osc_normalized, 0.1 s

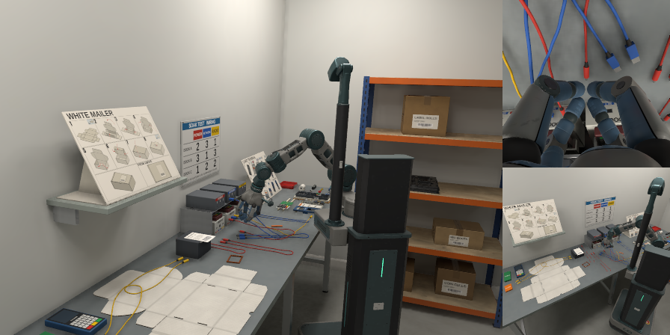R 187 529 81, 21 26 -94, -14 96 24, 12, tips 0 -16 157, 15 0 158, 0 15 158, -16 0 158. Base. Camera -1760 815 731, 97 -15 -20, -15 -99 3

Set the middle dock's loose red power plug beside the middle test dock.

[-0.011, -0.011, -0.052, -0.053, 0.047, 0.007, 0.84, 0.000, 0.000, 0.000, 0.000, 0.000, 0.000, 0.000, 0.000, 0.000, 0.000, 0.000, 0.000, 0.000, 0.000, 0.000]
